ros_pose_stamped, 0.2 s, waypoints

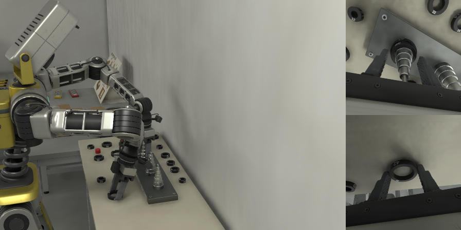R 313 -140 17, -36 -3 -93, 10 -100 0, 55. L 478 66 60, 0 -1 -100, 21 -98 1, 61. Base. Camera 51 -1527 813, 31 89 -33, 94 -33 0
right_pose: {position: {x: 0.3127, y: -0.1397, z: 0.0173}, orientation: {x: 0.982, y: 0.049, z: -0.182, w: 0.007}}
right_gripper: {position: 0.0551}
left_pose: {position: {x: 0.4776, y: 0.0660, z: 0.0599}, orientation: {x: 0.994, y: 0.105, z: -0.002, w: 0.004}}
left_gripper: {position: 0.0610}
base: {forward: 0.0000, left: 0.0000, turn_left: 0.000}

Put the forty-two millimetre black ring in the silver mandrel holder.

right_pose: {position: {x: 0.3123, y: -0.1402, z: 0.0158}, orientation: {x: 0.982, y: 0.049, z: -0.181, w: 0.006}}
right_gripper: {position: 0.0448}
left_pose: {position: {x: 0.4775, y: 0.0691, z: 0.1019}, orientation: {x: 0.994, y: 0.105, z: 0.003, w: 0.004}}
base: {forward: 0.0001, left: 0.0000, turn_left: 0.000}
